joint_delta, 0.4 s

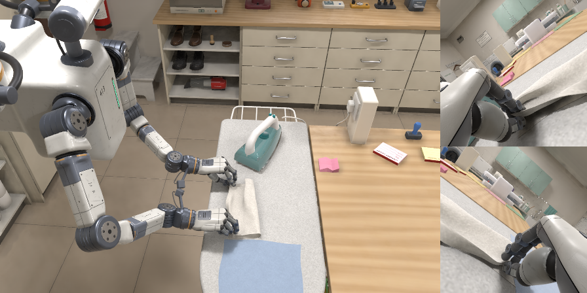R joints 23 39 -81 89 -59 -56 118, 460 -127 903, 62 4 -78, 78 7 62, 0, tips 14 39 125, 24 51 126, 6 52 126, -10 42 58, -22 41 52. L joints -5 13 -41 88 -75 -45 95, 442 77 903, 60 5 -79, -79 -8 -61, 0, tips 16 -37 125, 24 -50 126, 6 -51 125, -10 -41 59, -21 -41 53. Torso joints 743. Camera 507 -838 1875, -9 75 -66, 100 10 -2

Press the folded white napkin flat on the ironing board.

R500500500500500500500514t500493499i500510499m500511499r500499506l501498506 L500500500500500500500514t499504500i500489500m500489500r500501506l500501505
